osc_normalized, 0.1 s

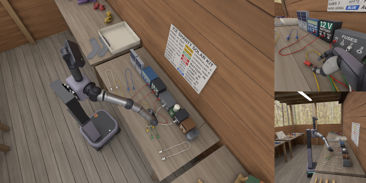R 381 -463 850, -14 68 -72, 98 20 0, 15, tips 12 20 104, 13 59 106, 5 37 62, -8 34 55. Base. Camera -165 -856 2340, 37 36 -86, 71 -71 1

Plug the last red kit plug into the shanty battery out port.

[-0.003, 0.053, -0.032, -0.018, -0.009, 0.000, 0.63, 0.000, 0.000, 0.000, 0.000, 0.000, 0.000, 0.000, 0.000, 0.000, 0.000, 0.000, 0.000, 0.000, 0.000, 0.000]
